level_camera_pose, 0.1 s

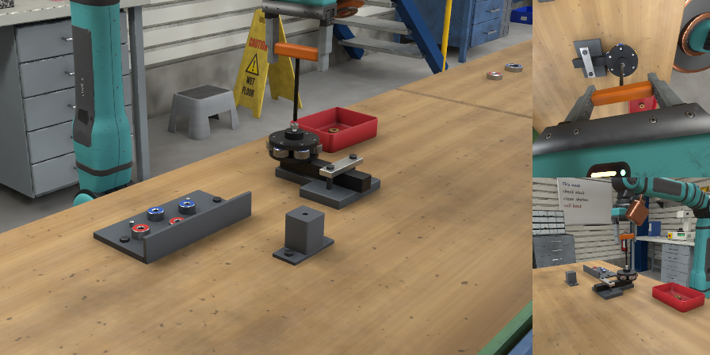R 55 276 1180, 0 100 0, -84 0 54, 83. Camera 483, 1 38 93, 100 -1 0
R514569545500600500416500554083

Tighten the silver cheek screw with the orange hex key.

R514569545500600500400500500073
